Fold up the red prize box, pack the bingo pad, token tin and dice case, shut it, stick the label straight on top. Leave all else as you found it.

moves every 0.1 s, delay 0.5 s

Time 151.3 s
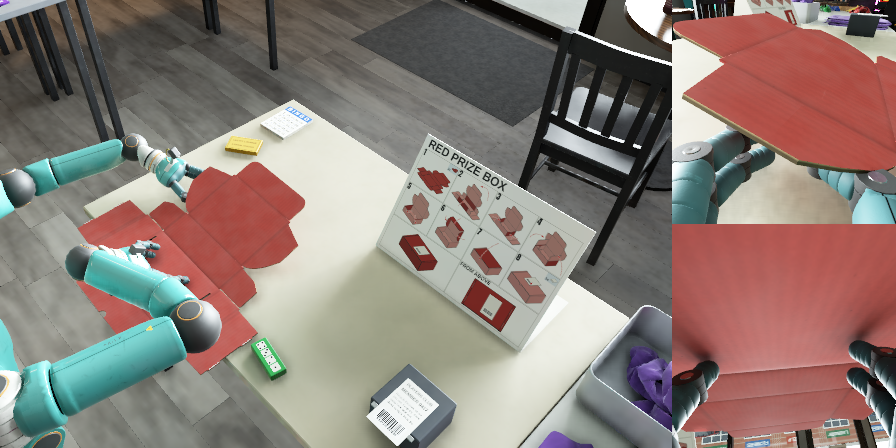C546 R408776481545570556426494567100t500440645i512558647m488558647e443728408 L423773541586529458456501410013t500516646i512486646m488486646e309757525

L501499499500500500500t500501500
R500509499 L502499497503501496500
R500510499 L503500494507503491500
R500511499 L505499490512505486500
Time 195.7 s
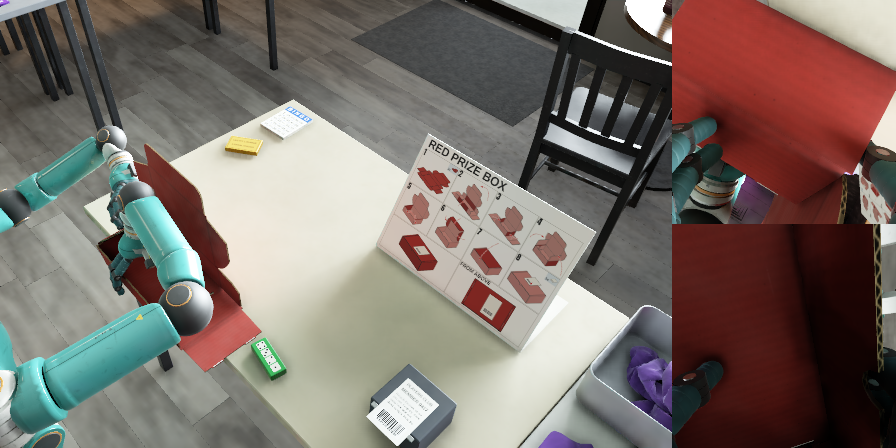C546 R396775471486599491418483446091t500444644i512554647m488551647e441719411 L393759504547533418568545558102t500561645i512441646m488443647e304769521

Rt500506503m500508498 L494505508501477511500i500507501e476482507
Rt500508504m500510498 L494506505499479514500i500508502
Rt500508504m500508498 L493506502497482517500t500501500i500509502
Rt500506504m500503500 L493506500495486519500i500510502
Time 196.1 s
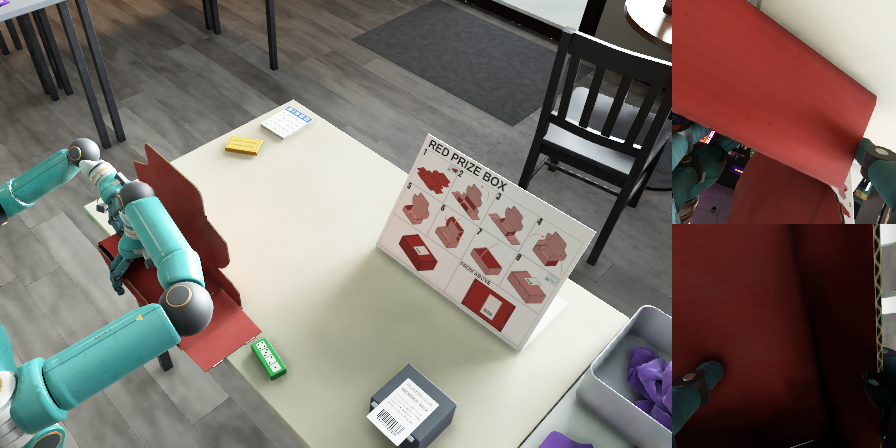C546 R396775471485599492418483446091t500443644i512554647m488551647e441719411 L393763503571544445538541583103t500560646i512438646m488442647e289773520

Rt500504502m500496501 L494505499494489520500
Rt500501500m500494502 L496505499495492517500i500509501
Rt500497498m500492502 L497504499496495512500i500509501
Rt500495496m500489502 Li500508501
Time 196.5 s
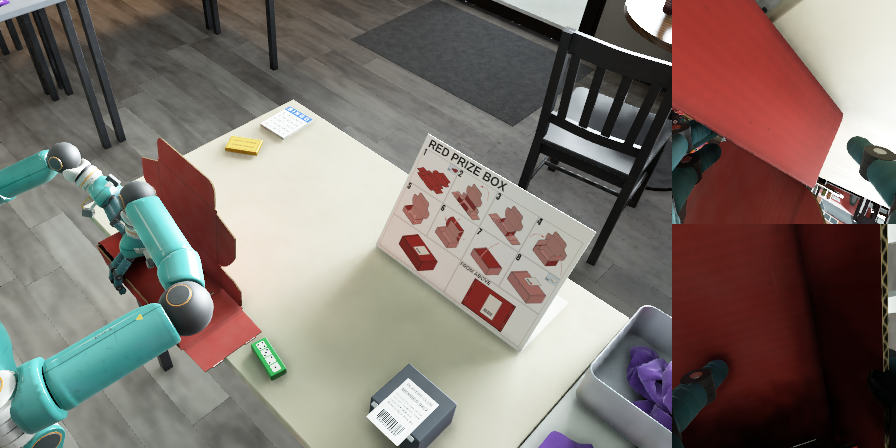C546 R397775471486599492418484446091t500447646i512554647m488558646e441719411 L391764506576555466508544589101t500558646i512438646m488442647e280766523

Rt500494495m500487501
Rm500487501 L500503501501500501500
Rt500496499 Li500506501
Rt500499503m500497501
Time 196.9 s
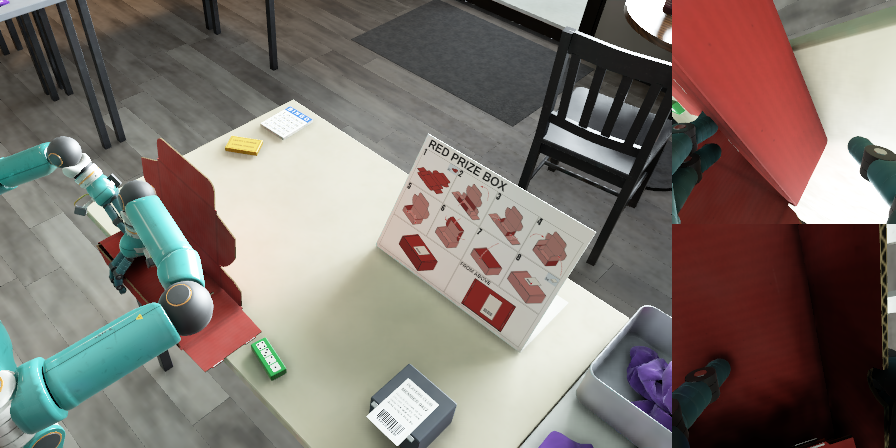C546 R397775471486599492417485446091t500448647i512554647m488558646e441718411 L388766504563572471480551584100t500559646i512442646m488442647e284758526

R501512499 L501501501500500500500
Li500505501
Rt500501503m500508499
Rt500502504m500513498 Li500504501
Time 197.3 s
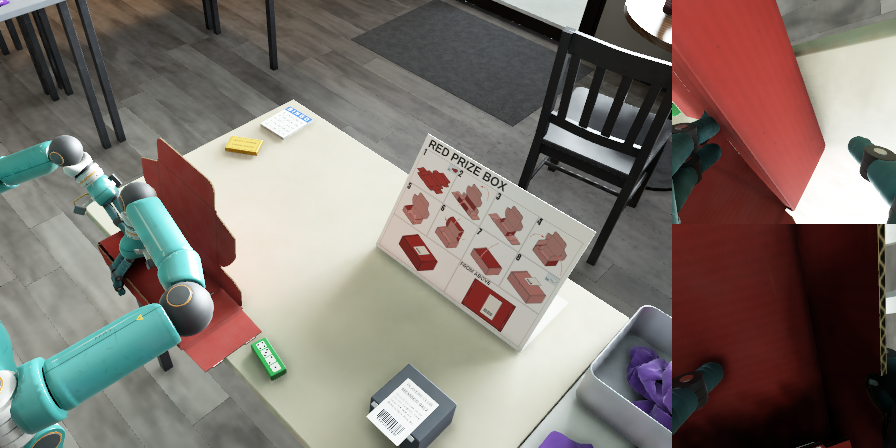C546 R397776471485599491418483446089t500444642i512554647m488548647e441719411 L388766504561574471478551583100t500559646i512443647m488442647e286757527

Rt500506505m500517497
Rt500507504m500513496 Li500503501
Rt500504503m500503499
Rt500499501m500493501 L500503502500499501500i500503500
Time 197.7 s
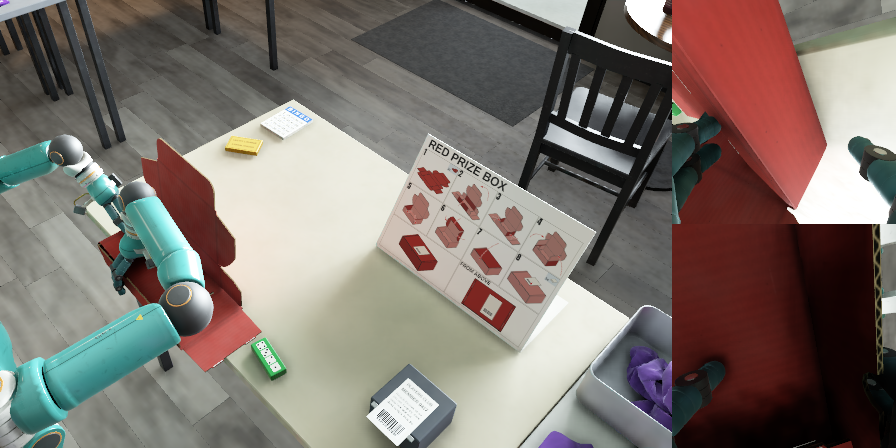C546 R397775471486599492418484446088t500445644i512554647m488548647e441719411 L388766504561573471478551583099t500559646i512444647m488442647e286757527

R499515497t500495499m500490503 L499504502500498502500i500503500
R499515497t500493497m500491502 Li500503500
R499514497t500492495
Rt500492495m500494501 Li500503501
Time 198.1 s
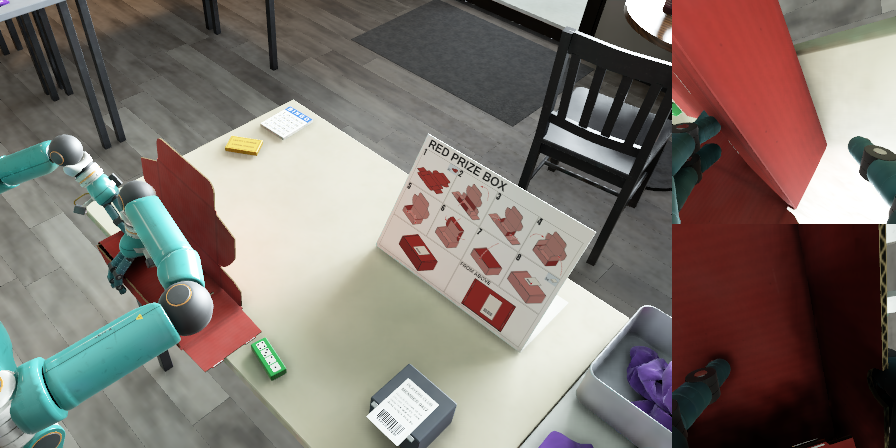C546 R397775471487599493417485446094t500449648i512554647m488565644e441718411 L388766504561573471478551583100t500559646i512443647m488442647e286757527

Rm500493501
Rt500495500m500493501
R501512499t500499504 L501501501500500500500
Rt500506507m500498501
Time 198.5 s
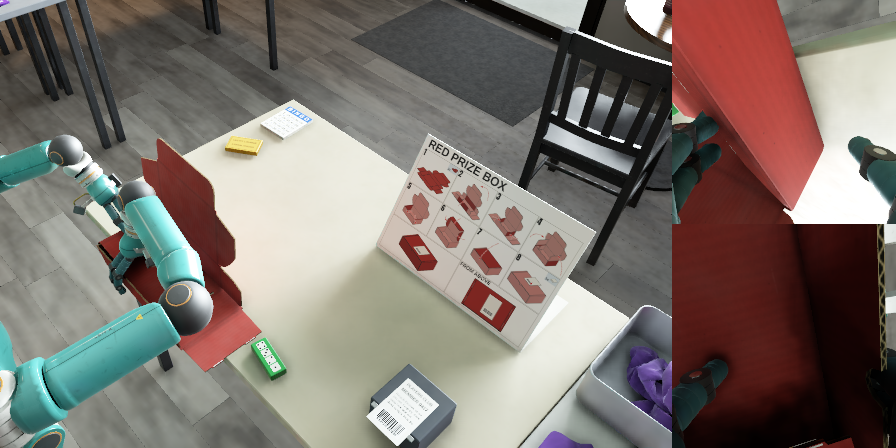C546 R397775471487599492417484446091t500447647i512554647m488557646e441719411 L387766504561574472476551583100t500559646i512442647m488442647e286757527

Rm500501500
Li500504500
hold
hold
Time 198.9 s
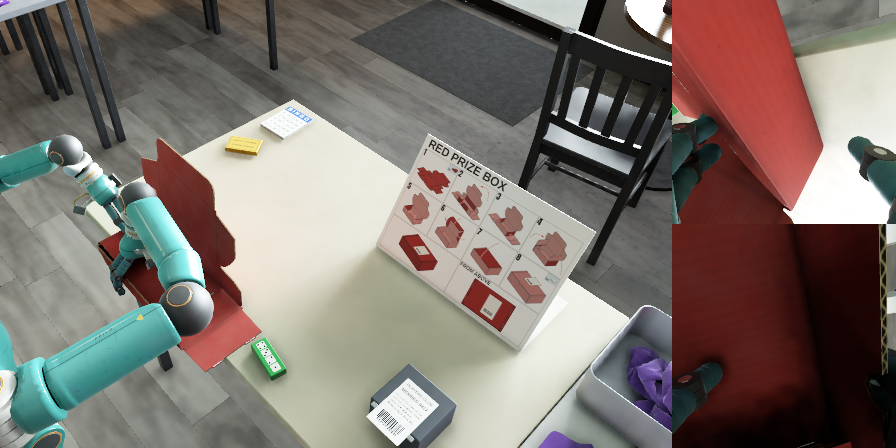C546 R397775471485598491418483446091t500444642i512554647m488551647e441719411 L387766504561574472476551583100t500559646i512442647m488442647e286757527

hold
L500503501500499501500
R500514497
Li500503501
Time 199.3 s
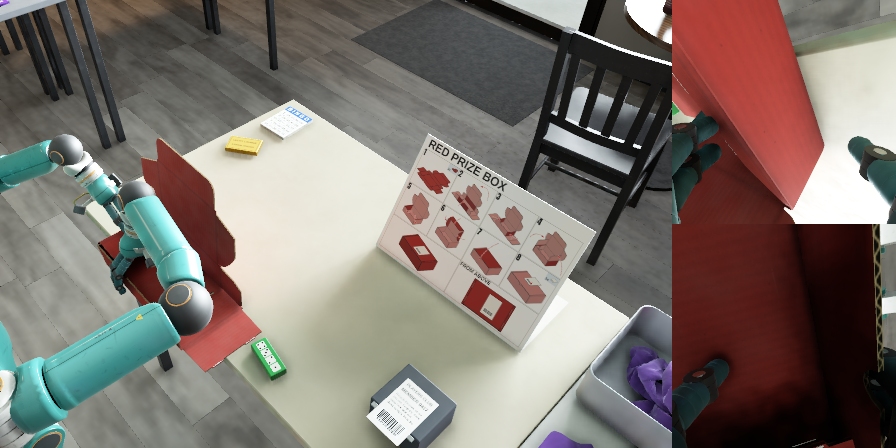C546 R397775471487599492417485446088t500447647i512554647m488553647e441719411 L388766504561574471476551583100t500559646i512442647m488442647e286757527

hold
hold
L500500499499499503500t500495500i500502501m500505500
L499499497498498506500i500501500
L499500496497498508500m500505500
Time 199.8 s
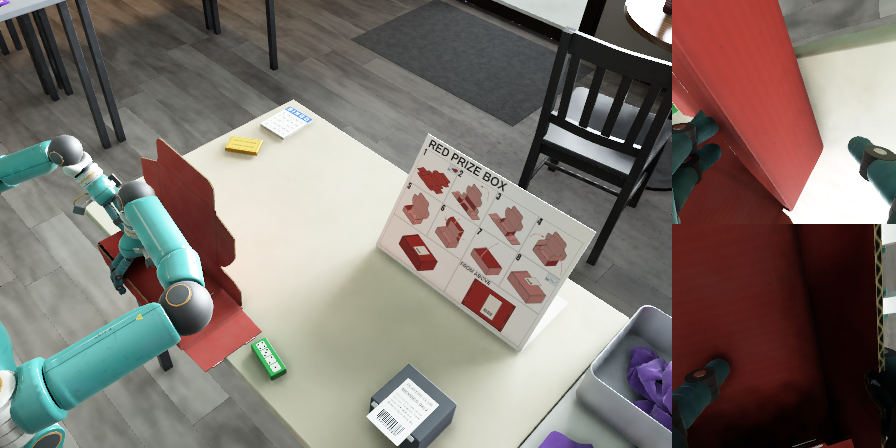C546 R397775471487599493417485446089t500447648i512554647m488553647e441718411 L387766504561574472475551582100t500559646i512442646m488442647e286757527

L500502496496497509500t500498500i500499500m500505500
L501502496496496510500t500498500m500505500
L501501496497496510500m500505500
L501501496498497509500t500498500m500505500
L501501496498496509500t500497500m500501500
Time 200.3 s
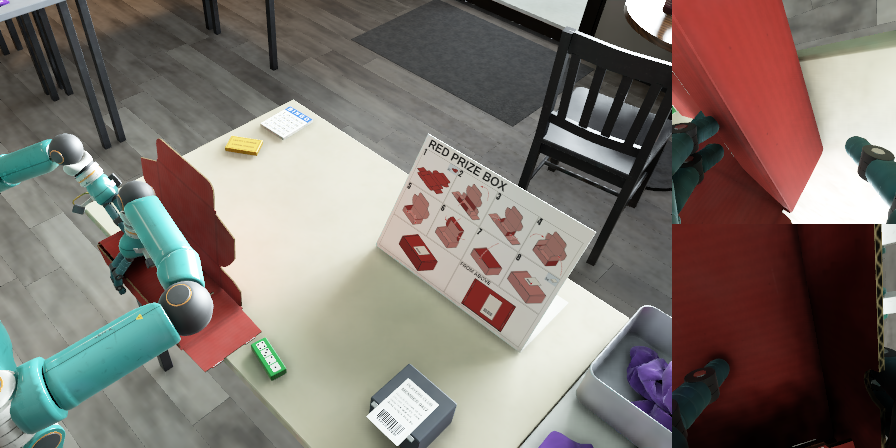C546 R397775471487599492417485446089t500447648i512554647m488553647e441718411 L387766504559575471473552581097t500557646i512442647m488444647e287756528

L501502497498496508500m500499500
L501502497499497507500t500498500
L501502498499498507500t500498500
L502501498500498507500t500498500
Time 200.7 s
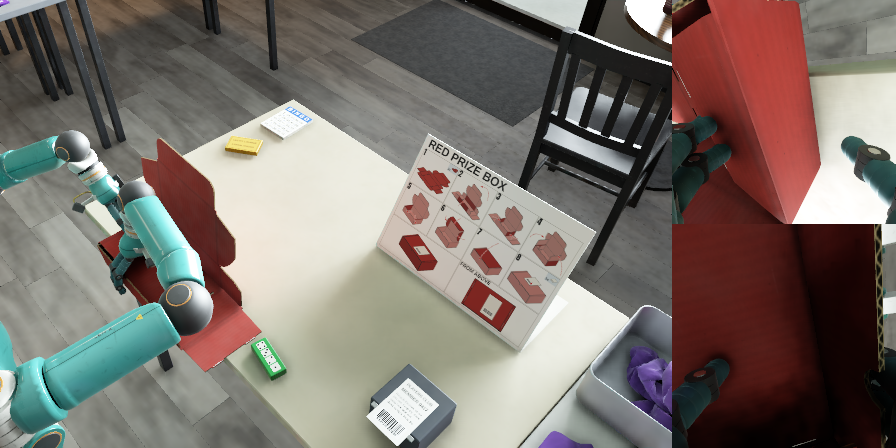C546 R397775471487599492417485446089t500447648i512554647m488553647e441718411 L386766501549582469461552576091t500554646i512441647m488451646e293753528

L502502498500497507500t500501500
L502502497500497506500t500497500i500505500m500506500
L502502497500497506500i500505501m500506501
L502501498500497506500m500506501
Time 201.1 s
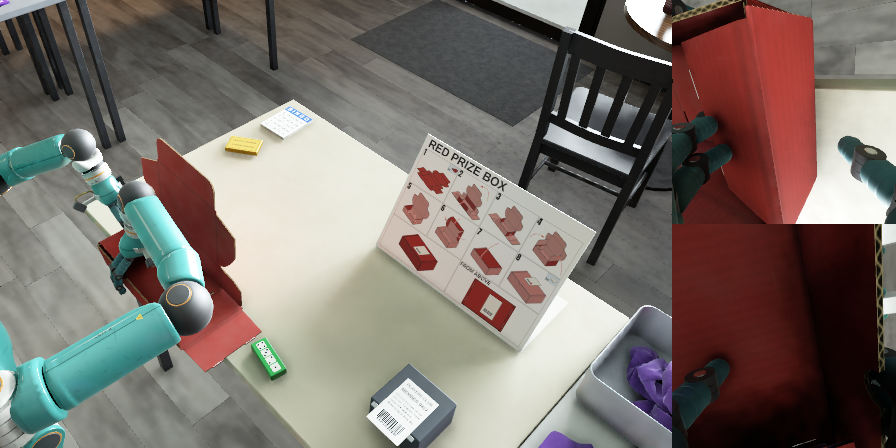C546 R397775471487599492417485446089t500447648i512554647m488553647e441718411 L386766500541586469451549572088t500551646i512441647m488451646e297751529

L502502498502497507500t500497500i500503500m500505500
L503503498503497507500m500504500
L503504498504499507500t500498500i500502500m500504500
L503505499506500507500t500497500i500503500m500504501
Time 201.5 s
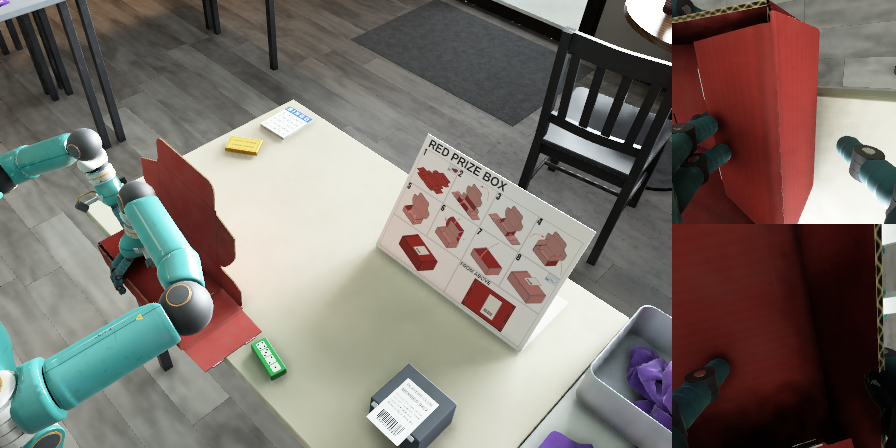C546 R397775471487599492417485446089t500447648i512554647m488553647e441718411 L386766498533589470444544570087t500550646i512442647m488451646e302749529

L503505499507500507500t500497500i500503500e513489499
L503505499507500507500t500497500i500503500m500504501e513486499
L502505500508500508500t500495500i500504500m500505500e513482499
L501506501510500509500i500505500m500506500e515479498
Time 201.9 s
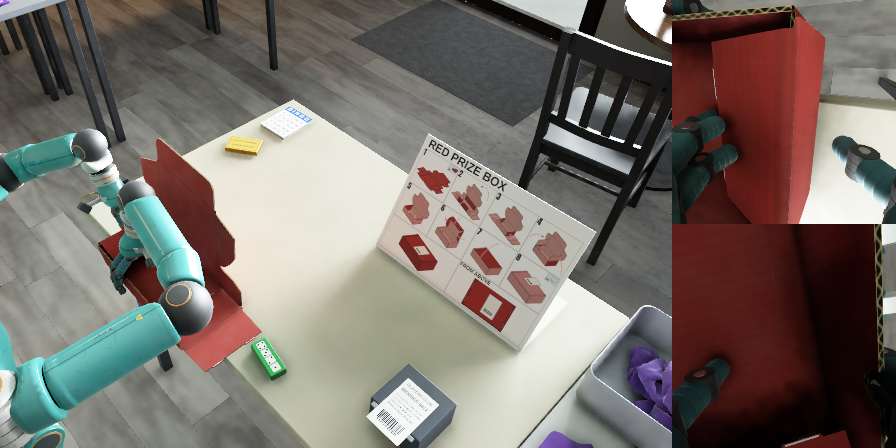C546 R397775471487599492417485446089t500447648i512554647m488553647e441718411 L386767497526593473437538568078t500546646i512447647m488457646e307747528

L501506502511500509500t500495500i500505500m500506500e516478497
L501507502510500509500t500495500i500505500m500506500e516480496
L500507502508500507500t500495499i500505499m500506500e511484497
Rt500498497m500502500 L500507502505500505500t500495499i500505499m500506500e506489498
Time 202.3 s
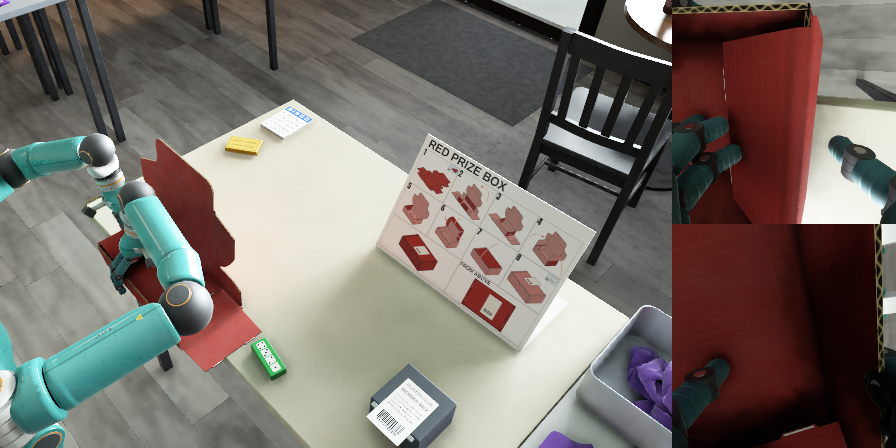C546 R397775471487599493417485446089t500447648i512554647m488553647e441719411 L387768496518596480434527571072t500544646i512449647m488459646e312743528

Rt500495495m500503500 L499506503t500495499i500505500m500506500e500493500
Rt500493494 L499506503t500495500i500505500m500506500e497495501
Rt500493496 L498506503t500496500i500504500m500506500e495495502
R500512498t500494500m500500499 L499505503t500496500i500504500m500506500e495495502
